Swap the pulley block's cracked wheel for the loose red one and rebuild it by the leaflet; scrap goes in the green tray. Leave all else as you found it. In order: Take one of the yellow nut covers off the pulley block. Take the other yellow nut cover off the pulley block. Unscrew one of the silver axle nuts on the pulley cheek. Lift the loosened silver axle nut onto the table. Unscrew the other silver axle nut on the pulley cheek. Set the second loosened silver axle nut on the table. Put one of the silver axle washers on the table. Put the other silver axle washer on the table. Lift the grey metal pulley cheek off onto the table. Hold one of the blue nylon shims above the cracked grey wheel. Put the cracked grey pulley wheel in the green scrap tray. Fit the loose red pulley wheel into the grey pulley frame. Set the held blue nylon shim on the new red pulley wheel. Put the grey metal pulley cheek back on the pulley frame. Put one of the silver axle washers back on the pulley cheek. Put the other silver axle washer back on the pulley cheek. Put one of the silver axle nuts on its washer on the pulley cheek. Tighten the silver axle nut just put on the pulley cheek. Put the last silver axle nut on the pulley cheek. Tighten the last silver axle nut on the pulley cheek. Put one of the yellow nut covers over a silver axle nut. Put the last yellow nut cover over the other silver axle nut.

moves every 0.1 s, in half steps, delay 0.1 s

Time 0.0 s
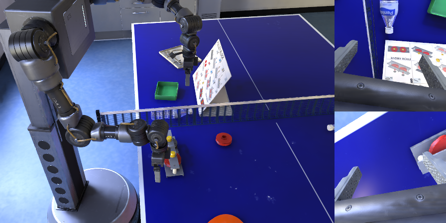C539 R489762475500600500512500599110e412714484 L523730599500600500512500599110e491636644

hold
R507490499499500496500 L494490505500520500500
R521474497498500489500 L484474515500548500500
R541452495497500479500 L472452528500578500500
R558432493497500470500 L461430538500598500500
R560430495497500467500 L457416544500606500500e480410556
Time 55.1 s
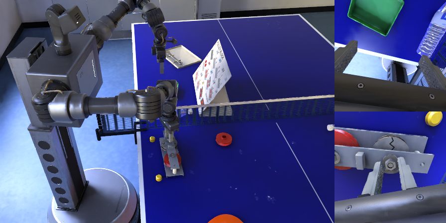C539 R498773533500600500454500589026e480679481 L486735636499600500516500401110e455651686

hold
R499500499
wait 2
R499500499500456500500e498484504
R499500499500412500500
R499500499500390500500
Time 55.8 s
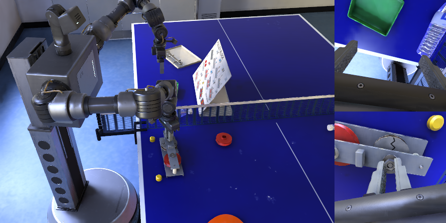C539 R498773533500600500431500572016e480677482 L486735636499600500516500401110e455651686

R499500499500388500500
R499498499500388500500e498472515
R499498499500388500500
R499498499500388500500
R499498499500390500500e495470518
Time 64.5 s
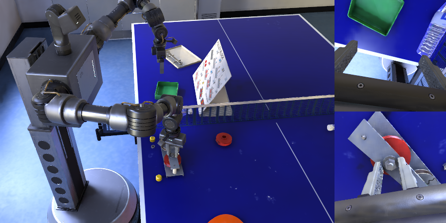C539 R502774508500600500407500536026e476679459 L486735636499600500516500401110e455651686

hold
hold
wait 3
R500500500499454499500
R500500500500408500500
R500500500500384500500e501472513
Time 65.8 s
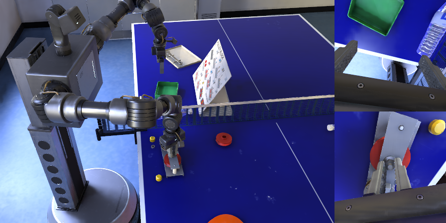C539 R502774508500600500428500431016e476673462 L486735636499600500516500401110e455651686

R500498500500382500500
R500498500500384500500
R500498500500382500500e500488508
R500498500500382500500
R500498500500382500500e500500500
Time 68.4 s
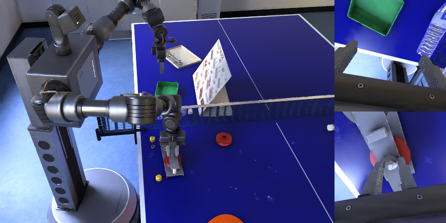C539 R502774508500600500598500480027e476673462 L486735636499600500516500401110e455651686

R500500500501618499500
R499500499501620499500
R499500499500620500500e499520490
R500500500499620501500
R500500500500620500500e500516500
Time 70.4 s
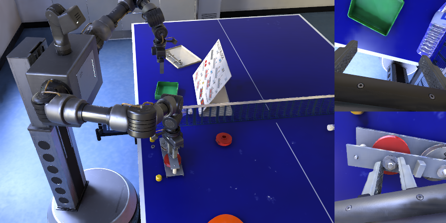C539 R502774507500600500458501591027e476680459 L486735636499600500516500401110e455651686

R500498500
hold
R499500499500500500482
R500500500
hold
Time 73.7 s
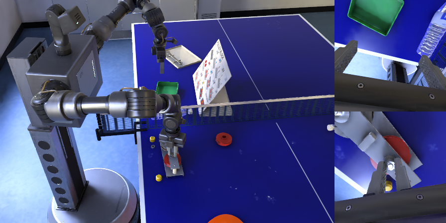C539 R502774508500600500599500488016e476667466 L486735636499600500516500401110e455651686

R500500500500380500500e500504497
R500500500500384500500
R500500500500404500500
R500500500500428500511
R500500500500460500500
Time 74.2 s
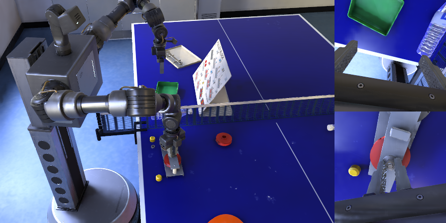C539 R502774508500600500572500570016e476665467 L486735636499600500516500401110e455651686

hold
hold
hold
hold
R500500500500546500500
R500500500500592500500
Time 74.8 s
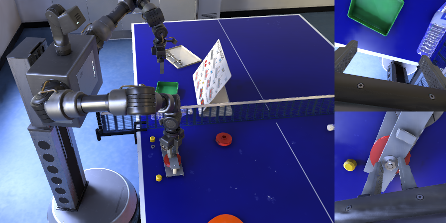C539 R502774508500600500574500567027e476666466 L486735636499600500516500401110e455651686

R500500497500616500500
R499500499500620500500
R500500500500620500500
R500500500500620500500
R500500500500620500500
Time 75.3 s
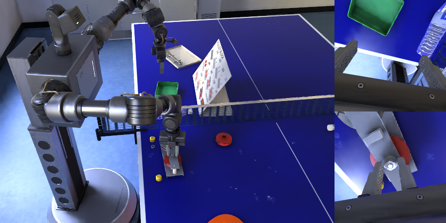C539 R502774508500600500596500470027e476673462 L486735636499600500516500401110e455651686

R499500499500620500500e500520494
R500500500500620500500
R500500500500620500500
R500500500500620500500
R500500500500618500500
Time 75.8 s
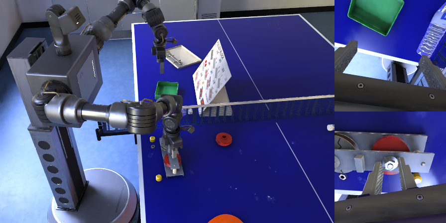C539 R502774508500600500532500405027e476677460 L486735636499600500516500401110e455651686

R500500500500620500500e500502500
R499500499500620500500
R499500501500618500500e501496507
R499500499499618501500e501498504
R500500500500620500500e500500500
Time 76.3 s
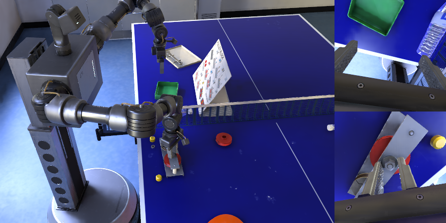C539 R502774508500600500426500432027e476679459 L486735636499600500516500401110e455651686

R500500500500620500500e500498500
R500500500500620500500
R500498500500618500500e500498500
R499502499500620500500e500500500
R500500500500620500500e500500497
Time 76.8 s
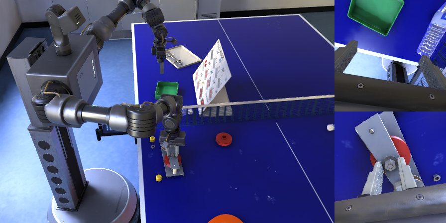C539 R502774508500600500402500520027e475680459 L486735636499600500516500401110e455651686

R500500500500620500500e500496500
R500500500500614500500
R500498500500596500500
R499500499500572500500
R499500499500540500500
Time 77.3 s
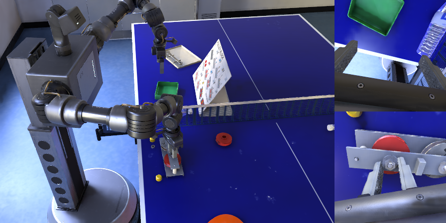C539 R502774508500600500459500591027e475681459 L486735636499600500516500401110e455651686

hold
hold
R500500500500500500482
hold
hold
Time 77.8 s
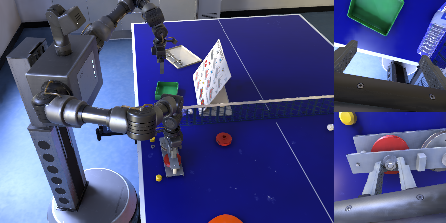C539 R502774508500600500470500595017e475682458 L486735636499600500516500401110e455651686

hold
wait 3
R500500500500452500500e501484507
R500500500500406500500
R500500500500382500500
R500500500500382500500e501476510
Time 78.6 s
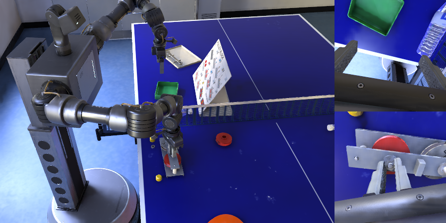C539 R502774508500600500434500575016e476679459 L486735636500600500516500401110e455651686

R500500500500382500500
R500500500500380500500
R500500500500380500500e501476513
R500500500500380500500
R500500500500382500500
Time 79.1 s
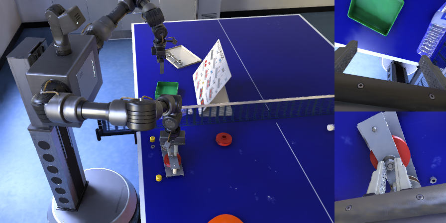C539 R502773508500600500402500480016e476672462 L486735636499600500516500401110e455651686

R500500500499380499500e499470517
R500500500499380499500
R500500500500380500500
R500500500500382500500e500492506
R500500500500382500500e501500504
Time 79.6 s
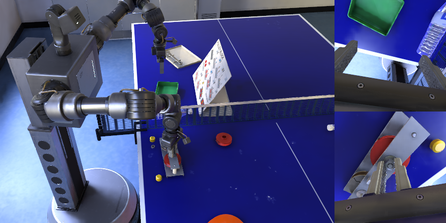C539 R502773508500600500468500405016e476667465 L486735636499600500516500401110e455651686

R500500500500382500500e501504501
R500500500500380500500e500500500
R500500500500380500500e500504497
R500500500500380500500
R500500500500382500500e500500500
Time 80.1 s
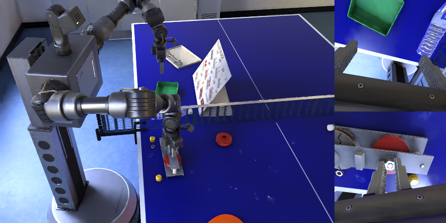C539 R502773508500600500566500425016e476667465 L486735636499600500516500401110e455651686

R500500500500382500500
R500500500500380500500e500504497
R500500500500378500500
R500500500500380500500e500504497
R500500500500384500500
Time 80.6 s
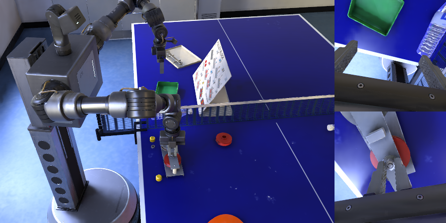C539 R502773508500600500598500519016e476667465 L486735636499600500516500401110e455651686

R500500500500404500500
R500500500500428500511
R500500500500460500500
hold
hold
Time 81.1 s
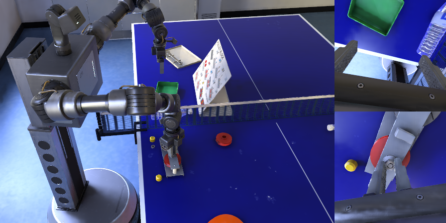C539 R502773508500600500567500574025e475665467 L486735636499600500516500401110e455651686

hold
hold
R500500500500546500500
R500500500500592500500
R499500499500616500500
R499500499500618500500
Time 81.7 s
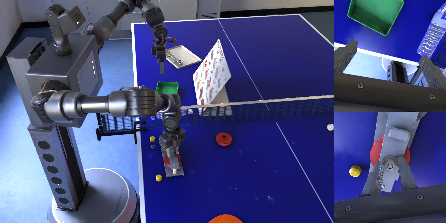C539 R502773508500600500586500550027e476667465 L486735637499600500516500401110e455651686

R500500500500622500500
R500500500500622500500
R500500500500620500500
R500500500500618500500
R500500500500620500500e500522492
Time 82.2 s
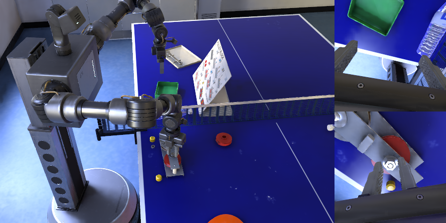C539 R502773508500600500581500442027e476675460 L486735636499600500516500401110e455651686

R500502500500620500500
R500500500500620500500
R499500499500620500500e499516493
R500500500499618499500e500498500
R500500500500618500500
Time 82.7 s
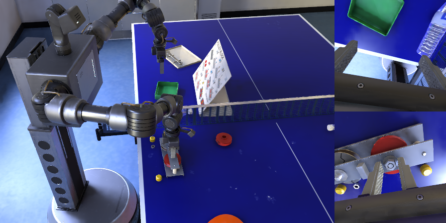C539 R502773507500600500490500400027e475679459 L486735636499600500516500401110e455651686

R500500500500620500500e500496500
R499500499500620500500
R500500500500620500500e500498500
R500500500500620500500e500496500
R500498500500618500500
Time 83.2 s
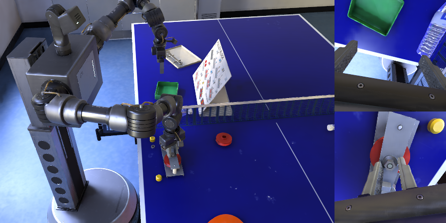C539 R502773507500600500409501459027e475679459 L486735636499600500516500401110e455651686

R500498500500620500500e500496500
R500500500500620500500e501498504
R500500500500620500500e501496504
R499502499500618500500e500502500
R500502500500616500500
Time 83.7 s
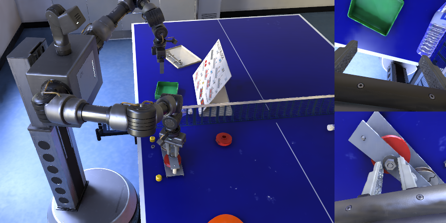C539 R502773508500600500413501550027e476679459 L486735636499600500516500401110e455651686

R500500500500596500500e500510497
R500498500501572501500e500498500
R499498499500540500500
hold
R499500501
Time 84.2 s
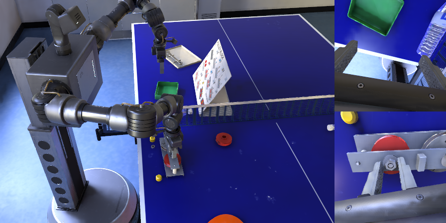C539 R502773507500600500470500595027e476680459 L486735636499600500516500401110e455651686

R500500500500500500482
hold
R500500500
hold
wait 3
R500500500500452500500
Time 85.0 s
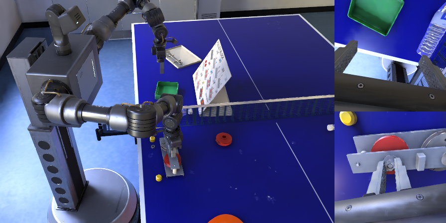C539 R502773508500600500470500595016e476680459 L486735636499600500516500401110e455651686

R500500500500406500500
R500500500500384500500e500474506
R500500500500382500500
R500500500500378500500
R500500500500380500500e499470511
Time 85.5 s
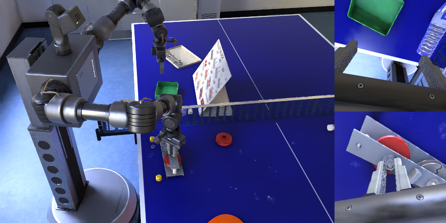C539 R502773508500600500415500552016e476676460 L486735636499600500516500401110e455651686

R500500500500380500500
R500500500500380500500
R500500500500380500500
R500500500500380500500e499472517
R500500500500380500500
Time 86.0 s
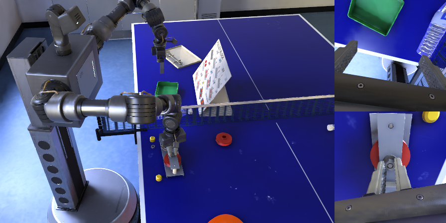C539 R502773508500600500413500451016e476670463 L486735636499600500516500401110e455651686

R500500500499380499500e500488508
R500500500499382499500e500500500
R500500500500380500500e501508499
R500500500500382500500
R500500500500380500500e500502500
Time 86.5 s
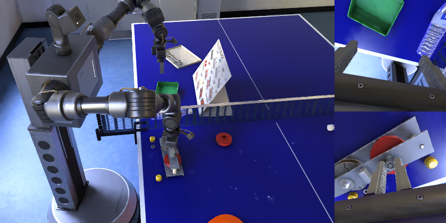C539 R502773508500600500509500400016e476667465 L486735636499600500516500401110e455651686

R500500500500380500500
R500500500500382500500e500504497
R500500500500382500500
R500500500500380500500e500502497
R500500500500380500500
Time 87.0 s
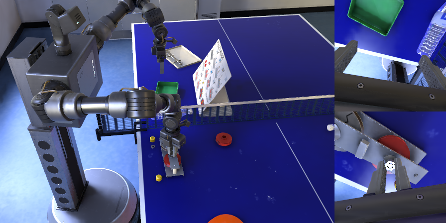C539 R502773508500600500590500457016e475666465 L486735636499600500516500401110e455651686

R500500500500380500500e500504497
R500500500500380500500
R500500500500382500500e500506497
R500500500500402500500
R500500500500430500511
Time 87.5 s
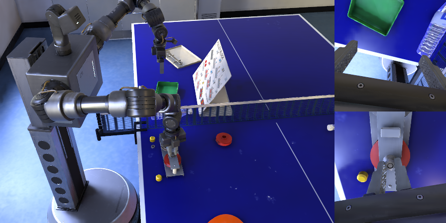C539 R502773508500600500583500556016e475667465 L486735636499600500516500401110e455651686

R500500500500462500500
hold
R500500500500498500500
hold
hold
R500500500500546500500
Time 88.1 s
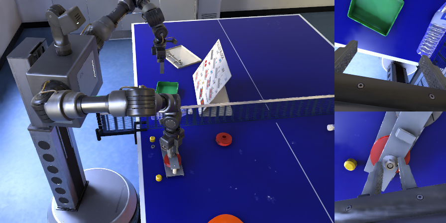C539 R502773507500600500567500574027e475666466 L486735636499600500516500401110e455651686

R500500500500592500500
R500500500500618500500
R500500500500620500500
R501500499500620500500
R499500499500620500500
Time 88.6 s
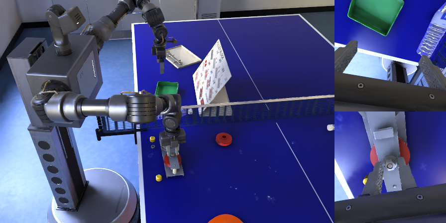C539 R502773508500600500599500512027e476670463 L486735636499600500516500401110e455651686

R499500499500620500500
R499500499500620500500
R500500500500622500500
R500500500500620500500
R500500500500618500500e500512497
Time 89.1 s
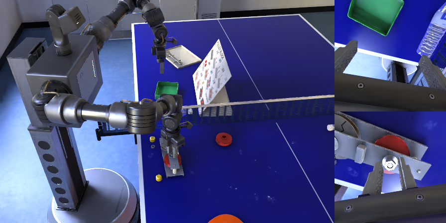C539 R502773507500600500550500413027e475679459 L486735636499600500516500401110e455651686

R500500500500620500500e501496507
R500500500500620500500
R499500499500620500500e500494503
R500500500500620500500
R500498500500620500500e500502500
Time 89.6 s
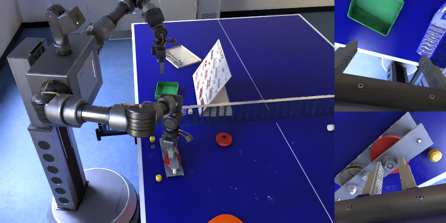C539 R502773507500600500450500413027e475679459 L486735636499600500516500401110e455651686

R500500500500620500500e501500504
R500500500500620500500
R500500500500618500500e500498500
R499500499500620500500e500502500
R500498500500620500500e500494500
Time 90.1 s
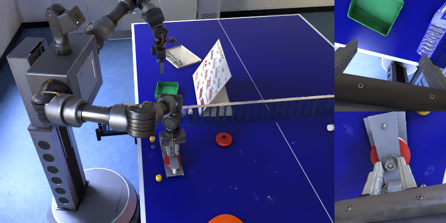C539 R502773507501600500400501499027e475679459 L486735636499600500516500401110e455651686

R500500500500620500500e500494500
R499500501501618501500
R500500500500616500500e500500497
R499500499500596500500e500496500
R500500500500570500500
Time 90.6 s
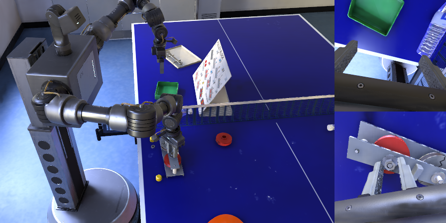C539 R502773508500600500440500580027e475679459 L486735636499600500516500401110e455651686

R500500500500540500500
hold
hold
R499500499500500500482
hold
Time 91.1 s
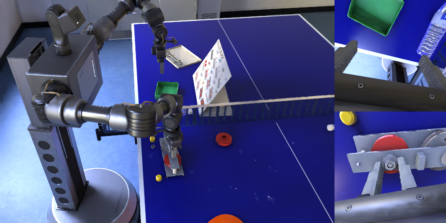C539 R502773508500600500470500595027e476680459 L486735636499600500516500401110e455651686

hold
R500500500
hold
hold
R500500500500456500500
R500500500500412500500e501480510
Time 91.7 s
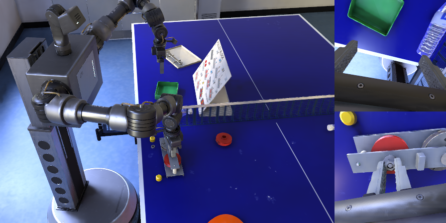C539 R502773507500600500461500592016e475679459 L486735636499600500516500401110e455651686

R500500500500388500500
R500500500500386500500
R500500500500386500500
R500500500499386501500e501474513
R500500500499388501500
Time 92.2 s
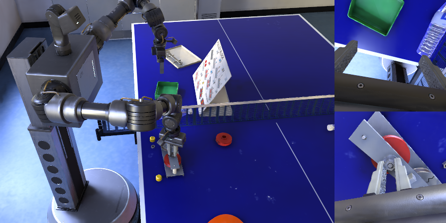C539 R502773508500600500402500519016e476674461 L486735636499600500516500401110e455651686

R500500500500386500500e499470514
R500500500500388500500
R500500500500388500500
R500500500500388500500
R500500500500388500500e500488508
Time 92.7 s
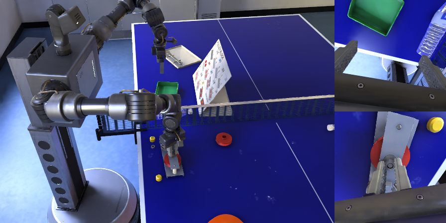C539 R502773507500600500424500435016e476668464 L486735636499600500516500401110e455651686

R500500500500386500500
R500500500500388500500e500498500
R500500500500388500500e501504501
R500500500500388500500e500504497
R500500500500386500500e500500500
